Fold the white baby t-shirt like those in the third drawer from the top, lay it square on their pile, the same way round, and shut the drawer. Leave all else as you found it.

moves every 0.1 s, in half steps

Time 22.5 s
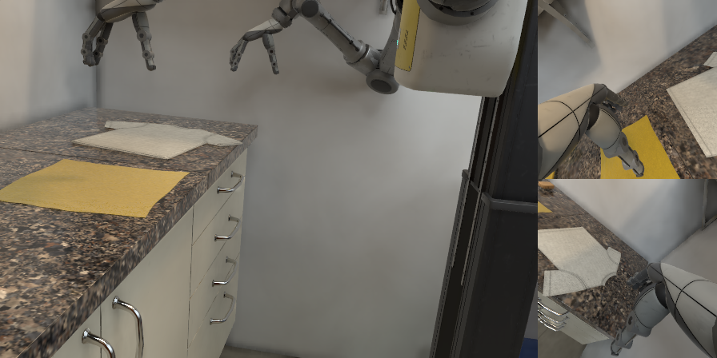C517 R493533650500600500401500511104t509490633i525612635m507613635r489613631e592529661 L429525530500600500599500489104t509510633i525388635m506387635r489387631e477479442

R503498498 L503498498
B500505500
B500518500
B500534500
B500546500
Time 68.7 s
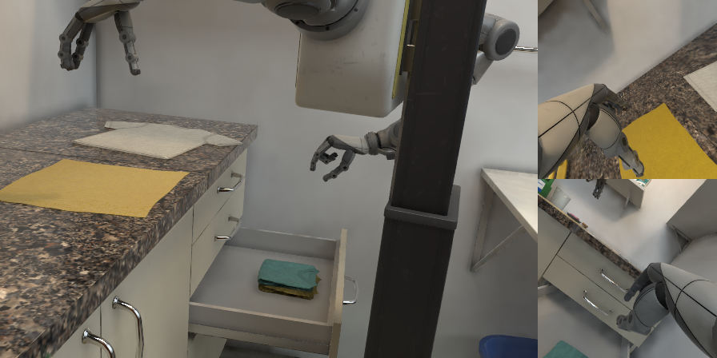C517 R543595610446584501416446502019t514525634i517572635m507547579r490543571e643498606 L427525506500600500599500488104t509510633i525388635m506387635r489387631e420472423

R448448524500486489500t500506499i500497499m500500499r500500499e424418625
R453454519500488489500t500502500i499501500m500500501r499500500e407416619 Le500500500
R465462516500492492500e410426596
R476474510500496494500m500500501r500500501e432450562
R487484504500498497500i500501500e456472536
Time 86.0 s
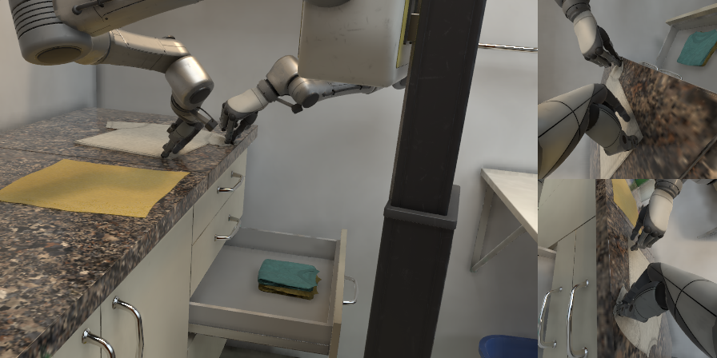C517 R481576603467587537421496439000t517541636i520555636m507549567r489546560e595522635 L450577560449584518467501406017t515473634i516427635m507453580r489457572e422506458

Rt503522492 L500504497
Rt503522492 Li500499500
Rt503522492 Lt500495499i501505499m500500499r500500499
Rt503522492 L500504500t501489498i502511498m500500497r500500497
Rt503522492 L501504501t501484496i502516496m500500496
Rt503522492 Lt501487497i502514496r500500497
Rt503522492 L503504500t500490498i501510497m500500497r500500497
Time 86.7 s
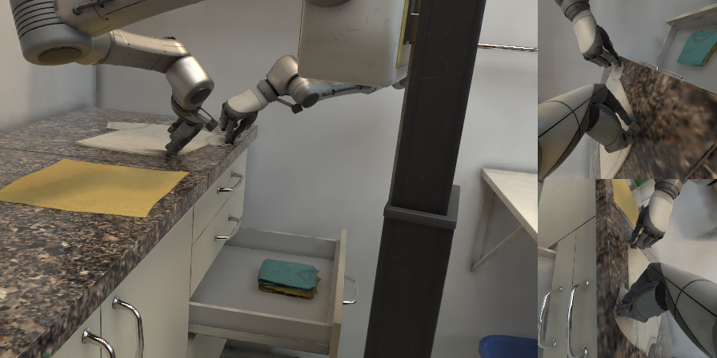C517 R481576603467587537421496439000t517541636i520555636m507549567r489546560e595522635 L450577560449584518467500405000t517460631i518440632m507453576r489457569e422507459

Rt503522492 L501504501t500494499i501506499m500500497r500500497
Rt503522492 L503504503t500494499m500500497r500500497
Rt503522492 L503504503t500493499i501506499m500500497r500499497
Rt503522492 L503506503t500492498i501506498m500500497r500499497
Rt503522492 L503506503t500491498i501507498m500500497r500499497
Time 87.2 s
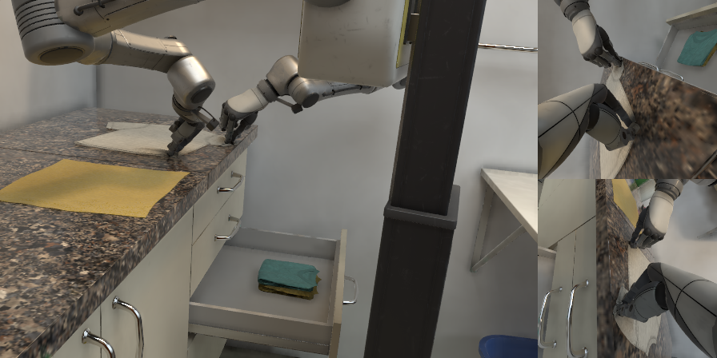C517 R481576603467587537421496439000t517541636i520555636m507549567r489546560e595522635 L451577561449584517468500405000t517459632i518442633m507453572r489456564e422507460

Rt503522492 L503504503t500490497i501508497m500499497r500499497
Rt503522492 Lt500490497
Rt503522492 L500504503t500490497i501509497m500499498r500499499
Rt503522492 L501504504t500490497m500499499r500498499
Rt503522492 Lt500490497
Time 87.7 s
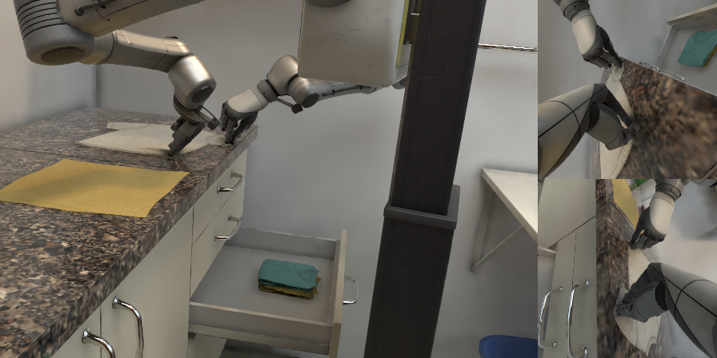C517 R481576603467587537421496439000t517541636i520555636m507549567r489546560e595522635 L451577562449584517467500405000t517459632i518442633m507452568r489454561e422507461

Rt503522492 Lt501488496i502510496
Rt503522492 Lt501488496
Rt503522492 Lt501488496
Rt503522492 Lt501488496
Rt503522492 Lt501488496
Rt503522492 L500504497t501488496
Rt503522492 Lt501488496
Rt503522492 Lt501488496
Rt503522492 Lt501488496
Rt503522492 Lt501488496
Rt503522492 Lt501488496
Rt503522492 Lt501488496
Rt503522492 Lt501488496
Rt503522492 Lt501488496
R500500497500500497500t503522492 L499502499500500497500t501488496
R499496499497500494500t503522492 L499500499499500493500t501488496e493480507
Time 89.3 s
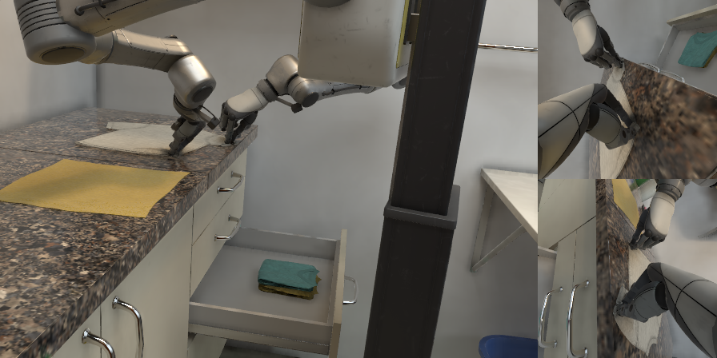C517 R481576603468587537421497439000t517541636i520555636m507549567r489546560e594522636 L451577562450585517467500405000t517458633i518442633m507451568r489453560e422506461

R497490500497500492500t503522492 L499498499497500492500t501488496e489466514
R496484501497500492500t502520493i501482493 L497494500496500490500t501488496
R494480500496500490500t502514495i500488495 L497492500496500487500t501488496i502511496e489458514
R492478500496500487500t501513496i500489496 L496490499496500487500t500494498i501506498e487450516
R490476501494500486500t502513496m500500501 L496490499494500486500t500498500i500503500e487448516
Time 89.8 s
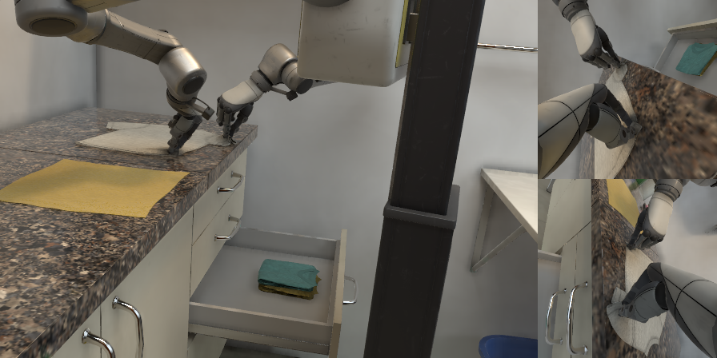C517 R479572603477591534421503439000t517541636i518555636m507549567r489546560e587516642 L450576563459590514467500405000t517458633i519442634m507451568r489453560e419496465

R487476501494500486500t502513496r500500501 L494488500496500484500e490448518
R484474504496500484500t502513496 L492486500496500484500t500496499i500504499r500501501e490442518
R482470504496500484500t502513496 L492486500494502483500t500495499e493440521
R477466506493500484500t502514496 L492486500493502482500t500494498i500505498e496434527
R475466506493500484500t502514496 L489484500493500482500t500494498e500430534
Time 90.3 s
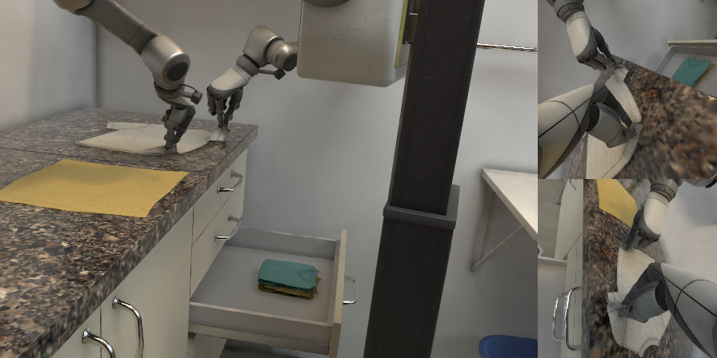C517 R474565605490595529422511439000t517540636i518555635m507549568r489546561e575507650 L448573563473596509467500406000t517458633i518442634m507451568r489454561e417481470

R470464507494500483500 L486482503493500482500t500495499i501504499e503420540
R468464510494500483500t502514495 L487482504493500482500t500495499
R468466510494500483500t502513496 L500488506494502480500t500494498i501506498e541364612
R472470509494500486500t502513496 L493490504496500484500t500495498i500505498r500500499e587324671
R476474510496500487500t502515496 L476484504496496490500t500493498i501507498e608352664
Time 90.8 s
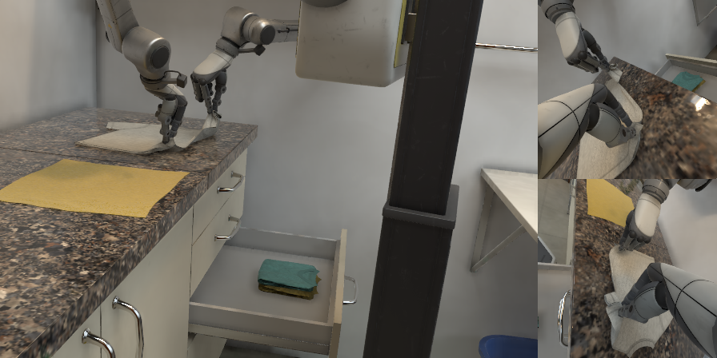C517 R467557608505597524424519438000t517540636i518555635m507549568r489546561e560498655 L445569565488599504466500406000t517458633i518442634m507451568r489454560e424451492

R473476510496500487500t502514496 L476482502497496489500t500494498i501506498
R462476507493500484500t502514496 L484486496494500483500t500492498i501507498
R453478507493500482500t502513496 L480490497491500480500t501490497i502509497e560482568
R452482511494502480500t502514495 L479494501490500479500t501488496i502511496e537502545
R452488514493500482500t502514495 L480496506491500480500t501486495i502513495e518518530
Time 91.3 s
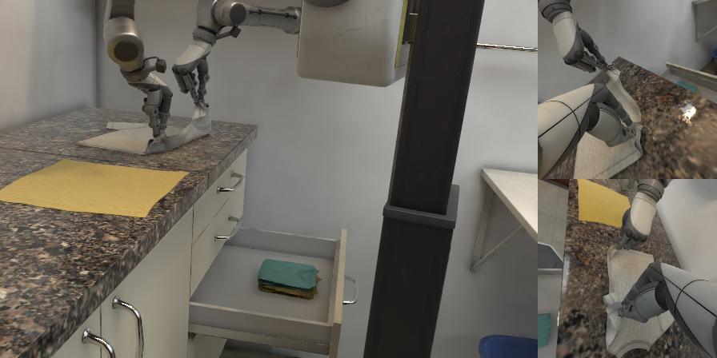C517 R456552611520596519428528437000t517540636i518555635m507549568r489546561e544496655 L440566566505600499467500406000t517458634i518443635m507451568r489454560e442438513

R453496516493500482500t502516495i502488495 L482498507491500480500t501485495i502515494e507524518
R455504514493500482500t502518494i502486494r500500499 L482500504491500480500t501485494e499530510
R456510513496500482500t502520494i503484494m500500499 L482502504493500482500t501484494e490538504
R458516511496500482500t502521493i503482493 L480506503493498482500t501487495i502513495r500499500e486542500
R458520511494500483500t503523492i504480492 L482508504493500482500t501488496i502511496e482548496
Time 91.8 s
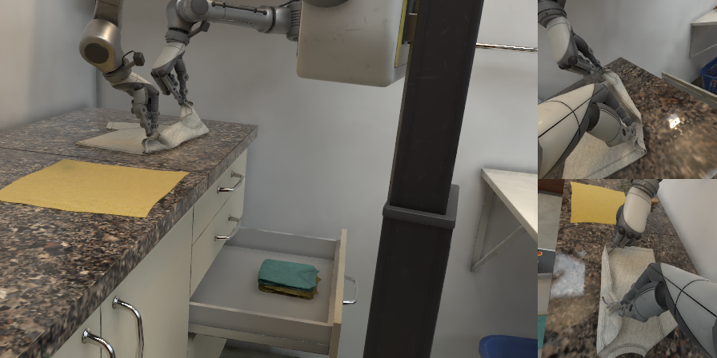C517 R445555615537592513434536435000t517542636i521555636m507549568r489546560e527498651 L435567568523597491467499406000t517458634i518443635m507451568r489453560e441445515

R460526511494500483500t503522492 L483512503494500480500t500494498i500506498e480556494
R463528509494500483500t503523492i501480491 L484512504494500480500t500494498e482558493
R466528509494500483500t503525491 L486512503494500483500t500493498r500501501e483556492
R470528507494500483500t503525492 L486512503494498483500t500492498i501507498e486558492
R475528506496500484500t503524491 L489512503494498483500t500493498i501506498e490562496
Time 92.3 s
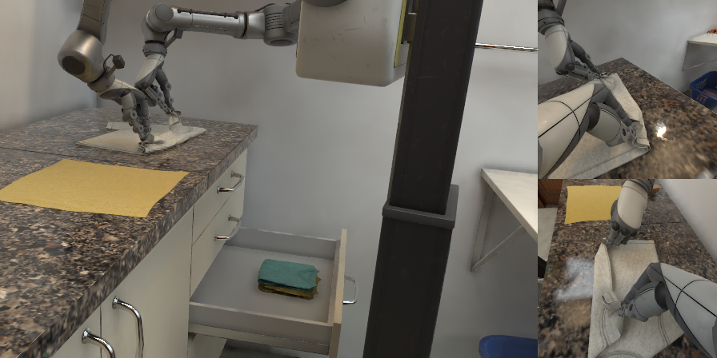C517 R436563618552585507440542432000t517541636i518554635m507549567r489546560e511501644 L431570569540591486467500406000t517458634i518443635m507451568r489454561e436458513

R477526506496500484500t503524491 L490510501494500483500t500493498e490564493
R480526506496500484500t503524491 L492510500496500484500t501492498m500500501
R483522506496500487500t503524491 L492510500496500484500t501492498
R487520501497500489500t503524491 L494508500494500486500t501493498i501507498
R490518501497500489500t503524491 L497508500496500487500
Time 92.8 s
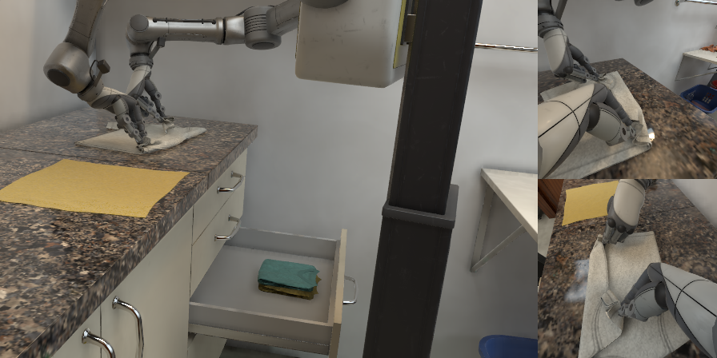C517 R431570619563578503446547430000t517541636i518554635m507549567r489546560e498504635 L429573570552583481467499406000t517458634i518443635m507451569r489454561e435472512

R494518500497500489500t503524491 L499506499496500487500t500493498
R496516499497500489500t503524491 L499508499496500487500t501492498
R496512499497500489500t503524491 L500506497496500490500t501492497
R499510499497500492500t503522492i504482492 L503504497497500492500t501491497i501507497
R501508496499498493500t502520493i503484493 L503502497499500493500t501492497
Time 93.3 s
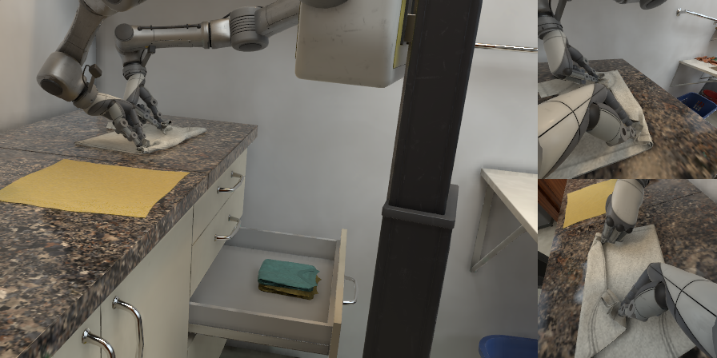C517 R430574620570571500451549429000t517541636i518554635m507549567r489546560e490505627 L429575570560577478467499406000t517458634i518443635m507451569r489454561e437484512

Rt502515496i502489496 Lt501491498
Rt502514496i502489496 Lt501492498
Rt502514496i502489496m500500501 Lt501492498
Rt502514496r500500501 Lt501492498
Rt502514496 Lt501492498
Rt502514496 Lt501492497
Rt502514496 L503496494t501493497
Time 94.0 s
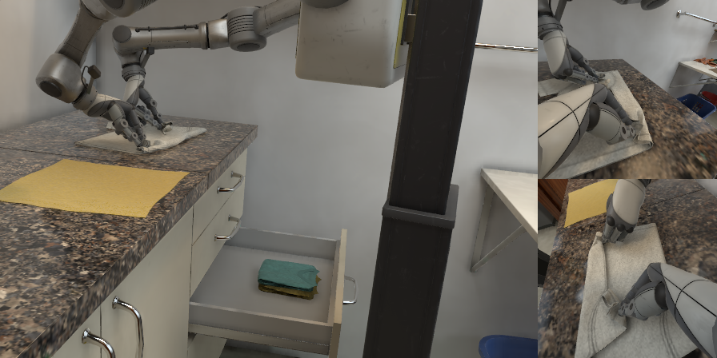C517 R430574620571570501452550428000t517542636i518555636m507549568r489546561e488505626 L429575570561576478467500406000t517457634i518442635m507451569r489454561e437487512

R504496496t502514496 L504496493t501493497
Rt502514496 Lt501492498
Rt502514496
Rt502514496
Rt502514496 Lt501492498
R504494496t502514496 L504496496t501493497
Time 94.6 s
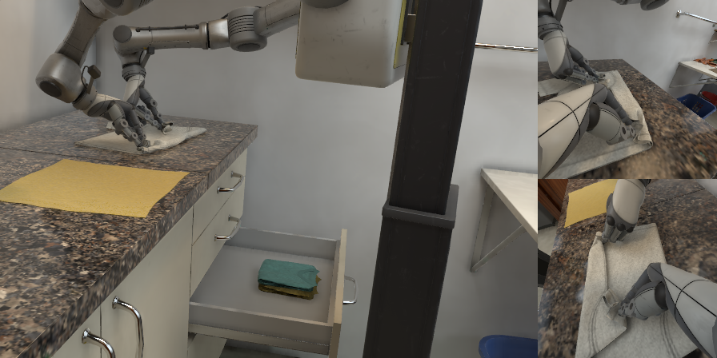C517 R430574619571570501452550428000t517542636i518555636m507549568r489546561e488506626 L429575570561576478467500406000t517457634i518442635m507451569r489454561e437486512

R506490494t502514496 Lt501493497
R510486493t502514496 L507494496t501493497
R513484493t502514496 L508492494
R514486494t502514496 L508492494
R514488494t502514496 L508494494
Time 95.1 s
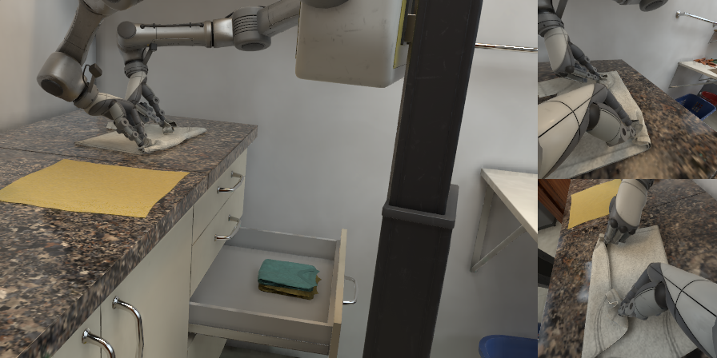C517 R432571619571570501452550428000t517542636i518555636m507549568r489546561e492505629 L430574569561576478467500406000t517458634i518442635m507451569r489454561e436484512

R513494493t502514496 L510496493
R511502491t502514496 L508498494
R510508493t502513496 L507500496
R510512496t502513496 L507502496
R507510496t502513496 L506502494
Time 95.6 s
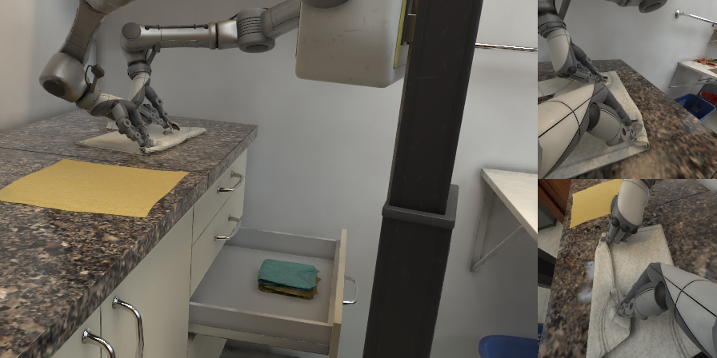C517 R434573618571570501452550428000t517542636i518555636m507549568r489546561e494506631 L431575569561576478467500406000t517458634i518442635m507451569r489454561e436482512

R504506496t502514496 L504500496
R503502497t502514496 L504498496
Rt502514496
Rt502514496
Rt502514496
Rt502514496
Rt502514496
Rt502513496
R499498499t502513496 L500498497
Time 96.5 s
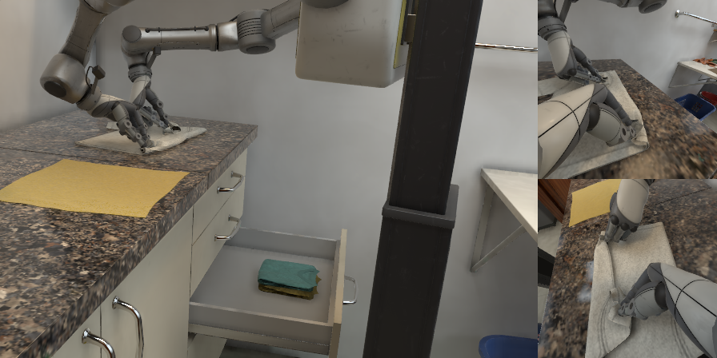C517 R435574618571570501452550428000t517542636i518555636m507549568r489546561e494507631 L432575569561576478467500406000t517458634i518442635m507451569r489454561e436482512

R494498500t502513496
R490496501t502514496 L499498499
R487496501t502514496 L496498499
R487496501t502514496 L496498499
R489496500t502514496
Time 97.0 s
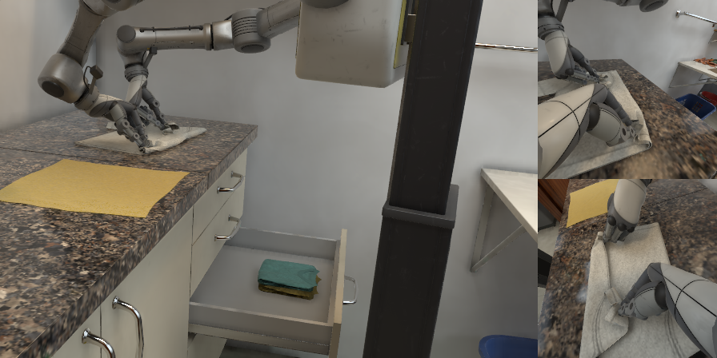C517 R432574619571570501452550428000t517542636i518555636m507549568r489546561e491506628 L430575569561576478467500406000t517458634i518442635m507451569r489454561e437484512

R492498500t502514496 L500496497
R496498499t502514496
Rt502514496
Rt502513496
Rt502513496
Rt502513496
Rt501512496i501491497m500499501 Lt500493498i501506498r500500501
Rt500502498i500501500m500499505r500498504 Lt499501500i500498500m500502503r500501504
